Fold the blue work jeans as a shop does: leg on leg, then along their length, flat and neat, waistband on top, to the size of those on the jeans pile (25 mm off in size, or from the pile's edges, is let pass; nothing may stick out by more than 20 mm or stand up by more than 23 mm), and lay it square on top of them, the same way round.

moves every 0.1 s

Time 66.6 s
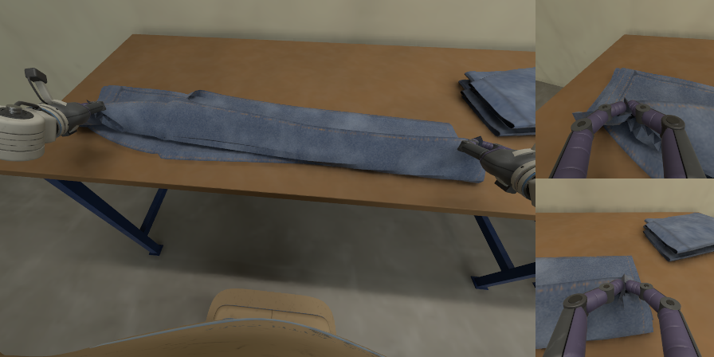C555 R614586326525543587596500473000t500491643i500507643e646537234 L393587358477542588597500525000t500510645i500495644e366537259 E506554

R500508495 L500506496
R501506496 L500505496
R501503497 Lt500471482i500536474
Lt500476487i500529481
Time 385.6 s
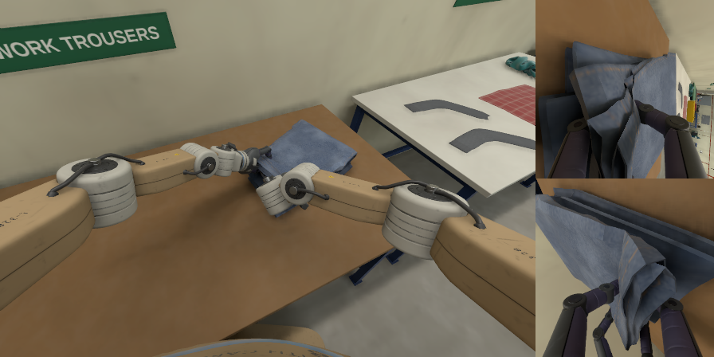C550 R517638359516566573439565455007t500491642i500515647e562575287 L503637383550560563549421536006t500514645i500492643e438571297 E503549

Re506515493
Re505514493
L499499498
R500498499500501501500 L499498499499501500500
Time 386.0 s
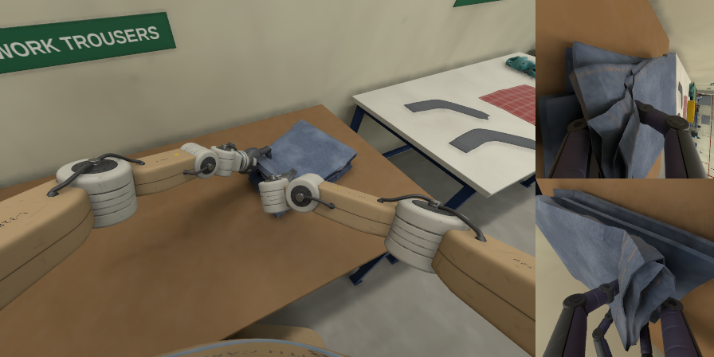C550 R517638359516566573438564455007t500491642i500515647e564581284 L503637383550560563549421536006t500514645i500492643e438571297 E503549

R499497500 L499497500
R498496500 L499496501500501501500
R498496501500501500500 L498496501
R497497501 L497496501501501500500
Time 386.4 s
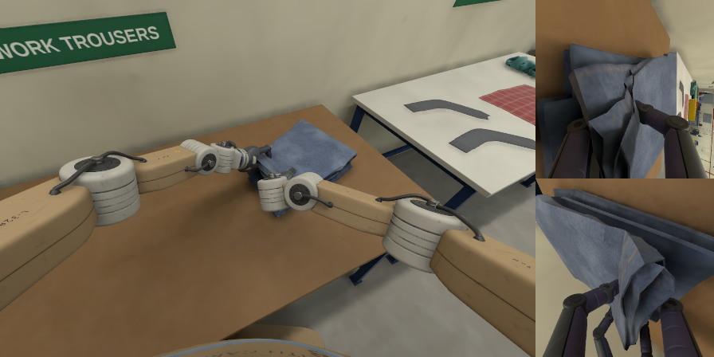C550 R517637360517567573438564455007t500491642i500515647e563580284 L503637384550561561551422536006t500514645i500491643e439570297 E503549

R497497501500501500500 L497496501
R497498502500502500500 L497497502500502500500
R497498502 L498498503
R497498502500502500500 L498498502500502500500
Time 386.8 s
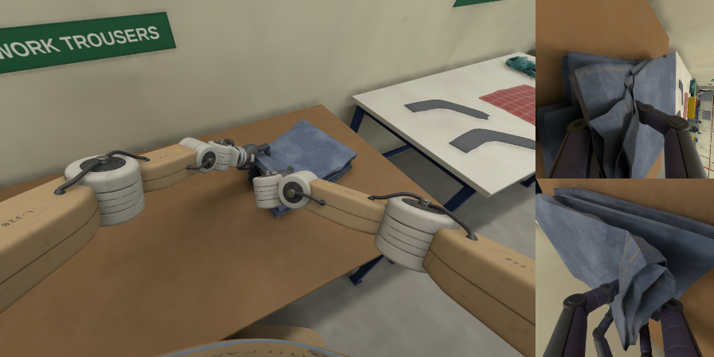C550 R515637361518567572437564457007t500491642i500515647e559579284 L502637386552560560551421535006t500514645i500491643e442570297 E503549

R497498502500502501500 L497499501500502500500
R497499502500502501500 L497498502
R497499502 L496498502e523503494
R498499501500501500500 L496497501501500501500e511505495
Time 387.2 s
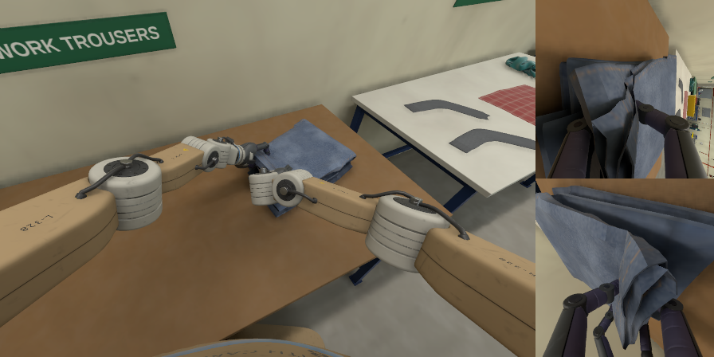C550 R514637363520567572435564458007t500491642i500515647e555578284 L501637388554560559552421534006t500514645i500491643e451571295 E503549

L498496498500501501500e503505497
R500498499t500526484 Le500503498
hold
hold
